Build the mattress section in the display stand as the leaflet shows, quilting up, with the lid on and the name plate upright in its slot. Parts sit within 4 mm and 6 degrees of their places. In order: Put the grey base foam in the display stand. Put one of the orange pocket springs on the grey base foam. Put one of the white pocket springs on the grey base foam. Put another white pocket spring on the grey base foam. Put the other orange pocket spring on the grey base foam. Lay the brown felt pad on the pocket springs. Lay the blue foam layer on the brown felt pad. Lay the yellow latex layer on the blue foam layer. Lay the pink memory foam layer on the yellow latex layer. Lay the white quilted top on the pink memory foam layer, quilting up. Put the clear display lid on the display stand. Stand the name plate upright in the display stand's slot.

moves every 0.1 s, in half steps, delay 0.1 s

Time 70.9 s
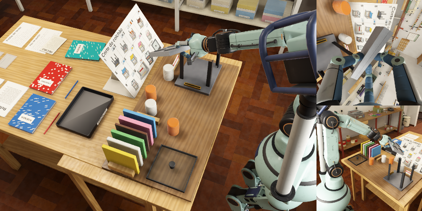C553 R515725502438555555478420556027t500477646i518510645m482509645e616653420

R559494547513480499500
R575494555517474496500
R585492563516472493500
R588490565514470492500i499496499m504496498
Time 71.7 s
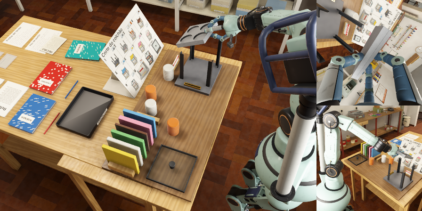C553 R548724526423551539456414525026t500477646i518509645m483509645e610653425

R512534507503496499500
R502518501
R500506500
hold
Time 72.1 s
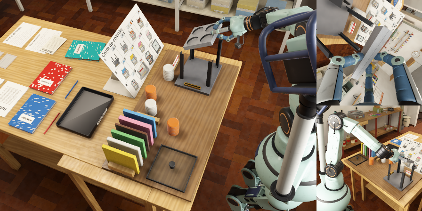C553 R553730529422551536453414521026t500477646i518509645m483509645e609654432

hold
R500500500
R499504502
R499508504
R497510503
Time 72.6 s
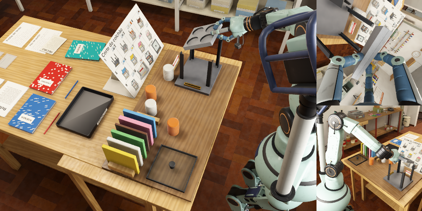C553 R553730529422551536454414521026t500477646i518509645m483509645e609655432

R497512503
R499520502
R500528500
R500536500i497497498
